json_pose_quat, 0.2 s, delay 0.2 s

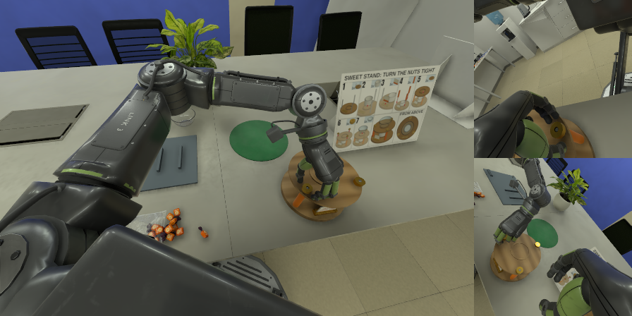R 423 -320 344, -2 -2 -100, 51 86 -3, 36, tips 15 21 125, 23 72 125, 6 73 125, -10 40 66, -22 39 60. L 359 -83 131, 0 0 -100, 58 82 0, 38, tips 15 -21 124, 24 -73 126, 6 -73 125, -10 -40 65, -22 -39 58. Base. Head 20 50. Camera 94 24 508, 60 22 -77, 34 -94 0
{"right": {"position": [0.423, -0.320, 0.344], "rotation": [0.009, -0.264, -0.964, 0.010], "gripper": 0.036, "thumb": [0.015, 0.021, 0.125], "index": [0.023, 0.072, 0.125], "middle": [0.006, 0.073, 0.125], "ring": [-0.010, 0.040, 0.066], "little": [-0.022, 0.039, 0.060]}, "left": {"position": [0.359, -0.083, 0.131], "rotation": [0.000, 0.303, 0.953, -0.001], "gripper": 0.038, "thumb": [0.015, -0.021, 0.124], "index": [0.024, -0.073, 0.126], "middle": [0.006, -0.073, 0.125], "ring": [-0.010, -0.040, 0.065], "little": [-0.022, -0.039, 0.058]}, "base": [0.000, 0.000, 0.000], "head": [0.351, 0.879]}

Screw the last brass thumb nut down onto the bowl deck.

{"right": {"position": [0.423, -0.320, 0.345], "rotation": [0.009, -0.264, -0.965, 0.011], "ring": [-0.010, 0.040, 0.065], "little": [-0.021, 0.039, 0.060]}, "left": {"position": [0.357, -0.083, 0.131], "rotation": [-0.004, -0.017, 1.000, -0.002], "thumb": [0.015, -0.020, 0.124], "index": [0.024, -0.074, 0.126], "ring": [-0.010, -0.040, 0.066], "little": [-0.022, -0.039, 0.059]}}
